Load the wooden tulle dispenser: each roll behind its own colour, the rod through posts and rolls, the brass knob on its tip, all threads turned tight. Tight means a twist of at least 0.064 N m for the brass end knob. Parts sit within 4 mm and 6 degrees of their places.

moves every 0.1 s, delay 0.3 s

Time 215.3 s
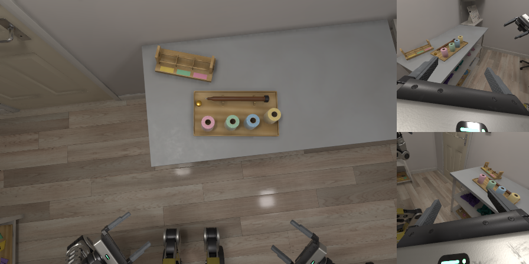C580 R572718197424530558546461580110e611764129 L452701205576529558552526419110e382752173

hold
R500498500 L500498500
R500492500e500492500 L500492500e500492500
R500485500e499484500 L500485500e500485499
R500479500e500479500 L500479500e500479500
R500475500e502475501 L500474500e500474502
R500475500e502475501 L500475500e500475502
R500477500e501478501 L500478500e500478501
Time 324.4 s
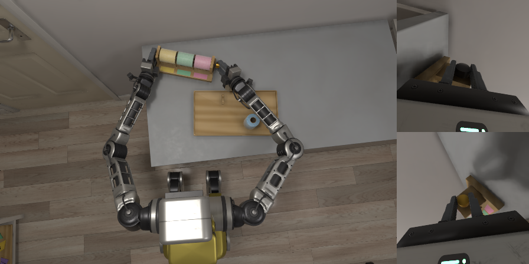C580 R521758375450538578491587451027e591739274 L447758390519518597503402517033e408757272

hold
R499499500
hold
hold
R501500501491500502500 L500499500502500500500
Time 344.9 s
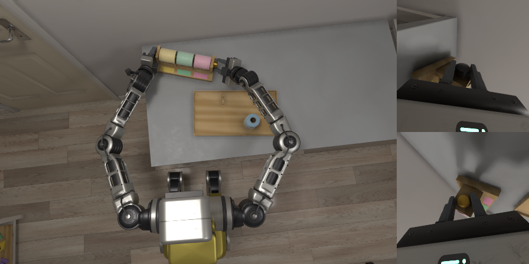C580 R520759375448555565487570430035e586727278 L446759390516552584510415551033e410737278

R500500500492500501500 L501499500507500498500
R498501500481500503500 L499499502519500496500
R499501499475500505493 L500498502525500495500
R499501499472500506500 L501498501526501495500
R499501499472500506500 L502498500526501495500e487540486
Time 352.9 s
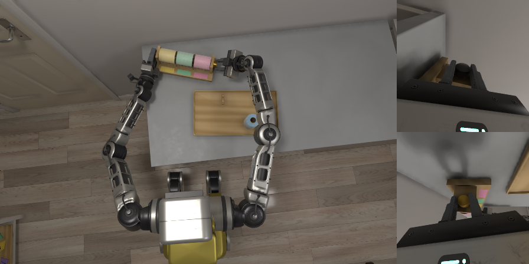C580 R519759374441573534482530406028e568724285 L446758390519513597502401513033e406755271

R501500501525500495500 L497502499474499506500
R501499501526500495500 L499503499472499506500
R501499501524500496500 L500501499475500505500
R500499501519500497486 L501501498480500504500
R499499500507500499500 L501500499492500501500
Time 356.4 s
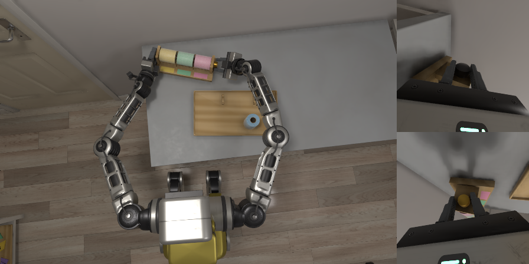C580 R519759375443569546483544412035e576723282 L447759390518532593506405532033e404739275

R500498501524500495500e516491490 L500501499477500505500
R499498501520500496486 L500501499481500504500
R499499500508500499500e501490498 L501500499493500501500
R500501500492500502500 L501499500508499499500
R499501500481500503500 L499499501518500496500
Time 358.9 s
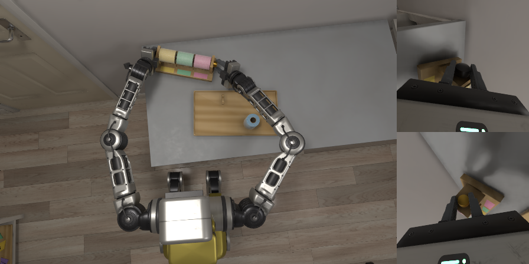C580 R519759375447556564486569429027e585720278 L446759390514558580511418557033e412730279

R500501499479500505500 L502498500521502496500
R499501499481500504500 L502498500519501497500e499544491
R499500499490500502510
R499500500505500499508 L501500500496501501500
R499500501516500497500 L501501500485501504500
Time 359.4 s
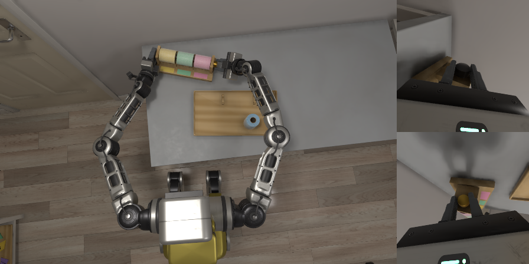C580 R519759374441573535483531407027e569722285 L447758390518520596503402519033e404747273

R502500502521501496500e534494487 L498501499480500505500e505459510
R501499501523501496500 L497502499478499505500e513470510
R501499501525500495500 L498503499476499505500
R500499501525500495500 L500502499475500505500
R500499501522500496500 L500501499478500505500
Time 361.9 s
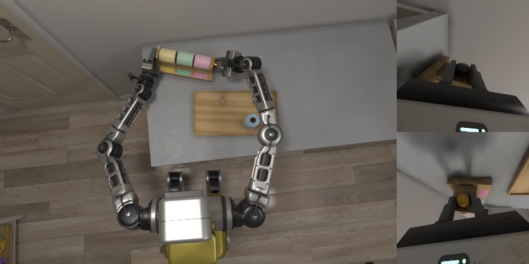C580 R519759374442572538483535408035e571722284 L447758390518521596504402521033e404746273

R501499501526500495500 L499503499477500505500
R499499501524500496500 L500502499480500504500
R499498501521500497486 L500502499483500503500
R500499500509500498500 L501500499493500502500
R500499499494500501500 L501499500505499500500
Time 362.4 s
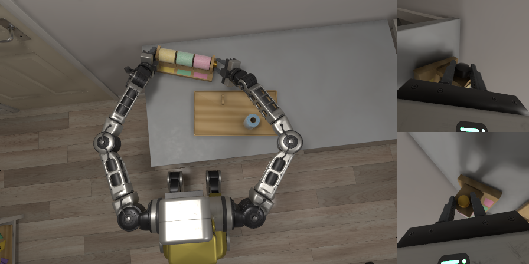C580 R519759375448552568488574434035e585719277 L446759390516557580511418556033e411730279

R499500500483500504500 L500499501515499497500
R499500499476500505492 L500499501520500496500
R499500498474500505500 L500498501522501496500
R499500499474500506500 L501498500522501496500
R499501499476500506500 L502498500520501496500e493542490
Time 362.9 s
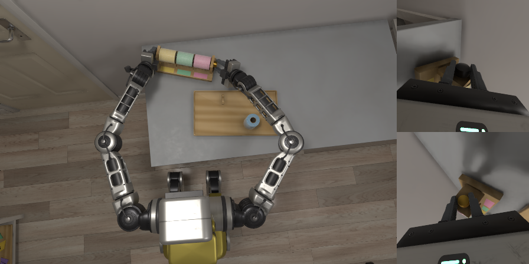C580 R519759375447560560486563424027e583720279 L446759390515547587508412547033e408732277

R499500499480500504500 L502498500517502497500
R498500499490500502510 L501498500
R499500500505500499508 L501500500497501501500
R500500501517500497500 L501501499486500503500
R502500502524501495500 L499502499480500504500e504458510
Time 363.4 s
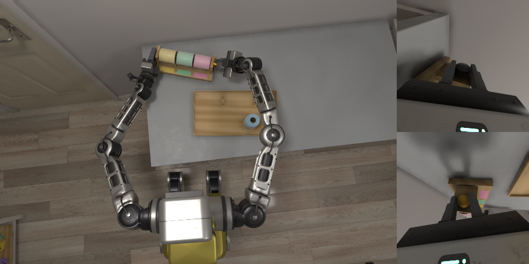C580 R519759374441574534482529406031e567722285 L447758390518517597503401517033e404749273

R501499501527500495500 L498502499478500505500
R500498501527500495500 L498502499477499505500
R500499501525500495500 L499501499479499505500
R500499501521500496500 L500501499483500504500
R500499500510500498486
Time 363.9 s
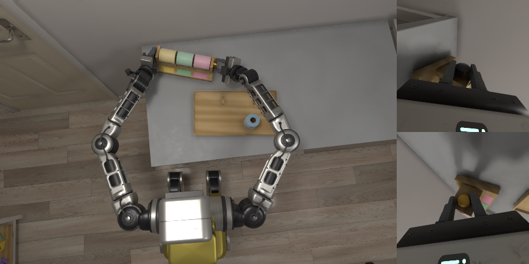C580 R519759375448555565487570430035e584720278 L446759390516554583510416553033e408731277

R499499500495500501500 L501500500504500499500
R500501500483500503500 L500499501514500497500
R500501499477500505500 L500498501520500496500
R499502499475500506500 L500498501522500496500
R499502499475500506492 L501499500521501496500
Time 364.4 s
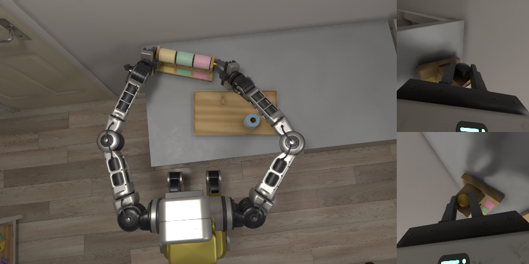C580 R519759375448554566487572431027e585719278 L446759390515555582510417554033e411729278

R499502499476500505500 L502499500519502496500e492540492
R499501499479500504500 L502498500517502497500
R499501500487500502510 L501498500512501498500
R499501501502501499508 L501499500499501501500
R500500501515501497500 L501501500488500503500
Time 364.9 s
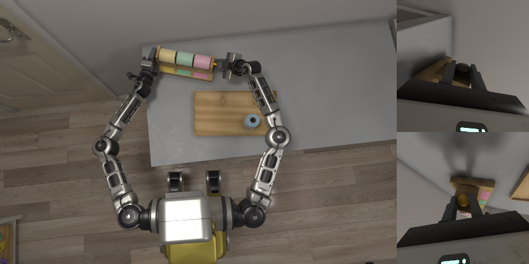C580 R519759374441573534483530406031e569722285 L447758390518518597503402518033e404746273

R502499501522500496500 L499502499482500504500e502463507
R501499501525500495500 L498502499479500505500e510470509
R501499501527500495500 L498502500478500505500
R500499501526500495500 L500502499479500505500
R500499501522500496500 L500501499481500504500
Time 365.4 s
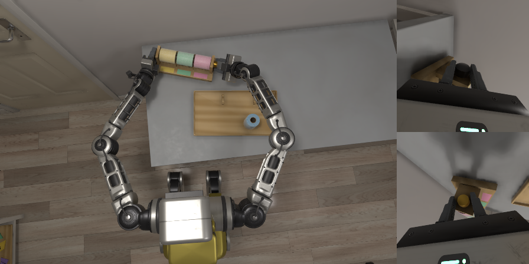C580 R519759375445564554485556419035e581720280 L446759390517540590508408540033e406735276

R499498501515500497486 L500501499488500503500
R500499500500500500500 L500500500501499500500
R499500499486500503500 L500500500512499498500
R499501499478500505500 L500499501518500496500
R499501499474500506492 L500498501521500496500
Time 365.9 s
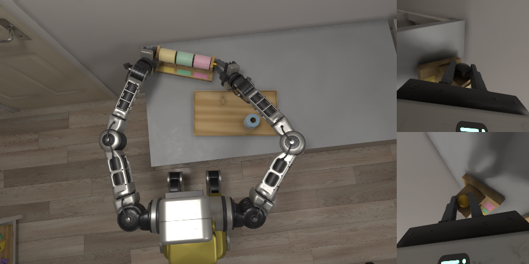C580 R519759375449548571488578439027e586716277 L446759390514562577512421561033e414729279

R499501499474500506500 L501498501522501496500
R499500499475500505500 L502498500521502496500
R499500499478500504500 L502498500518502497500e497542491
R498500499485500503510 L501498500513501498500
R498500500499500501508 L501499500502501500500
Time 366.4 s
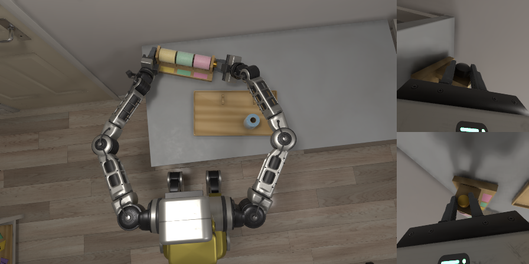C580 R519759375443570543483541411027e574721283 L447759390517528595505404527033e404741274

R499501501512500498500 L501500500491500502500
R503500501521501496500 L499501499483500504500
R501499501525500495500 L498502499479500504500e507464509
R501498501526500495500 L498502499478499505500
R500499501526500495500 L500502499478499505500
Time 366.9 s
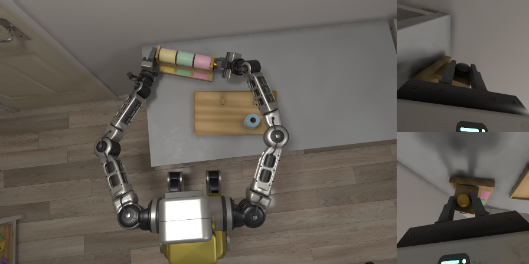C580 R519759375444568547483546413035e576721282 L447759390518531593506405530033e404740275

R500499501523500495500 L500501499481500504500
R500499501517500497485 L500501499486500503500
R500499500503500500500 L500500500498500500500
R499500500488500502500 L500500501509500498500
R499501500479500504500 L500499501517500496500
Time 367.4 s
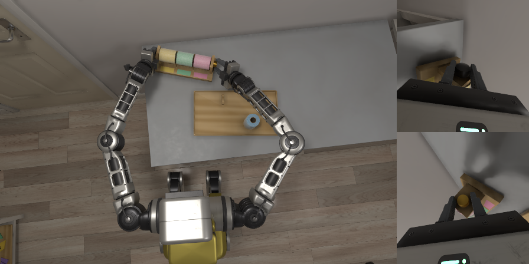C580 R519759375449546572489580441027e586716277 L446759390514563576512423562033e415729280

R499501498475500506491 L500498501522500496500
R499501498473500506500 L501498500523501495500
R499500499474500505500 L502498500522501496500
R499501499477500505500 L502498500519501496500e496541491
R499500498481500505500 L501498500516501497500
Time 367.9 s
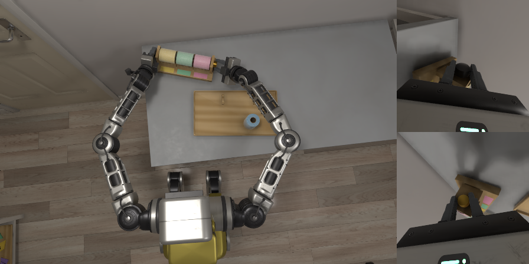C580 R519759375445566551484552416028e579721281 L446759390517537591506407536033e405737275

R499501498489500503500 L501498500510501498500
hold
hold
L501499500501500500500
R500501500499500499515
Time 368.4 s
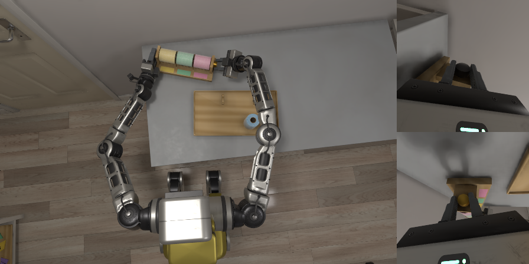C580 R519759374440573532482527405027e565722286 L447758390518515597503401515033e404751272

hold
hold
hold
hold
hold
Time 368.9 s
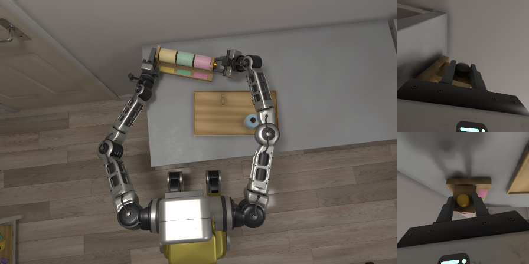C580 R519759374441574531482526405042e564722286 L447758390518514597503401514033e405751272

L499500500500500500515
hold
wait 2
R502497499 L499499497
R507490496 L495497490
R514480492 L491490481
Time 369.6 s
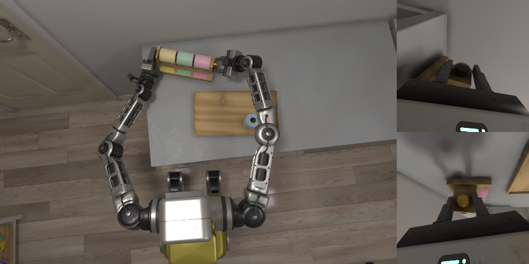C580 R519759374441574531482526405042e564722286 L447758390518514597503401514048e404751272

R520467488 L488478473
R519457487 L486467469
R512453488 L487460471
R503458491 L490461478
R497468495 L494468485
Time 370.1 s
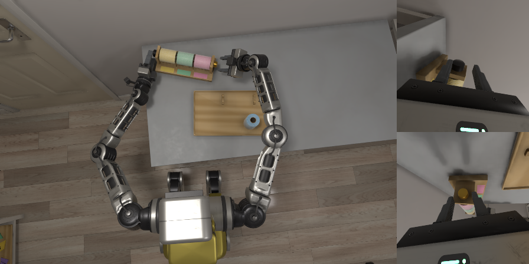C580 R525748370441574532482526405042e573715282 L442751381518514597503401514048e392748265

R495480498 L497480491
R497491499 L498491497
hold
hold
L500501500
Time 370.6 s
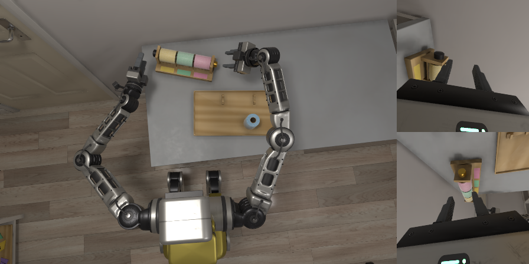C580 R526730367441574531482526405042e571708281 L438735371518514597502401514048e385740261

hold
hold
R500501501
hold
hold
hold
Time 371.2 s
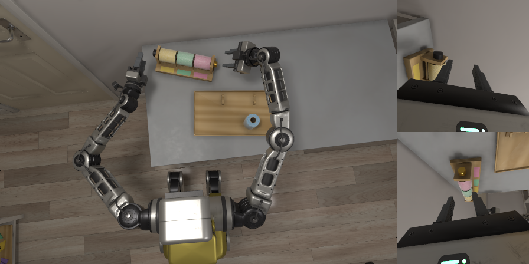C580 R526730367441574531482526405042e571708281 L438735371518514597503401514048e385740261

hold
hold
hold
hold
hold
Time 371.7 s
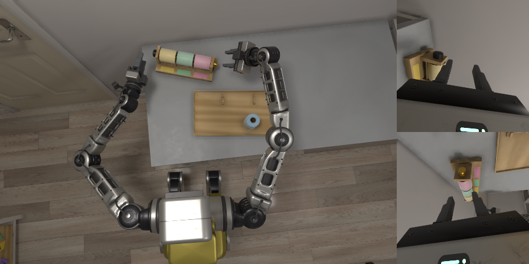C580 R526730367441574531482526405042e571708281 L438735371518514597503401514048e385740261

hold
hold
hold
hold
hold
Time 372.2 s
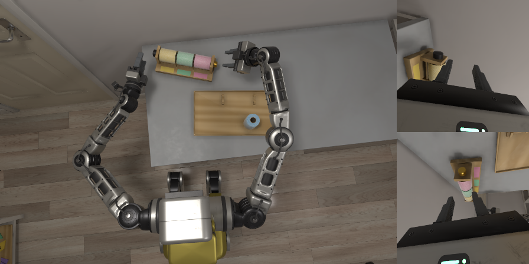C580 R526730367441574531482526405042e571708281 L438735371518514597503401514048e385740261

done
